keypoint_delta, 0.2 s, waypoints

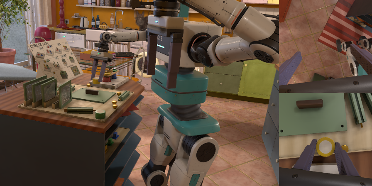R -237 426 1493, -17 94 -29, -88 0 48, 46. L 69 185 706, 0 100 0, -35 0 94, 128. Base. Camera 1356, 2 32 95, 100 -5 0

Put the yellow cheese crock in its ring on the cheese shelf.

R525449561494499505510500495 L500500500 B500500500
